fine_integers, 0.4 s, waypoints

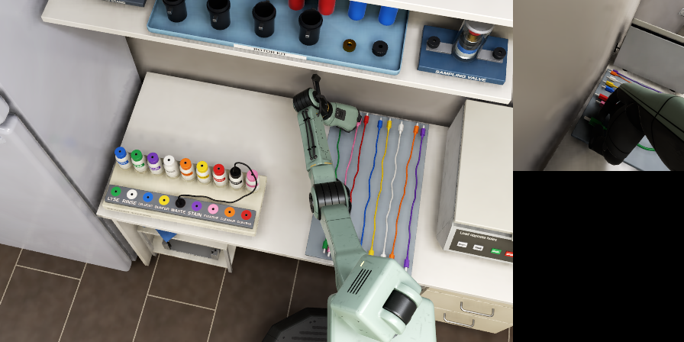R 821 1 757, 28 -4 -96, -16 -99 0, 0, tips 23 42 127, 25 68 130, 8 53 79, -14 49 71. Base. Camera -177 210 2530, 41 4 -91, 6 -100 -2
82106,92,75700,30801,-2455,4449,0,2313,4196,12742,2469,6839,12984,829,5288,7878,-1361,4930,7069,0,0,0

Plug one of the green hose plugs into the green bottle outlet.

82047,79,76347,30812,-2457,4405,0,2537,6496,11415,2956,4551,11544,829,5337,7590,-1363,5114,6779,-2,0,-1
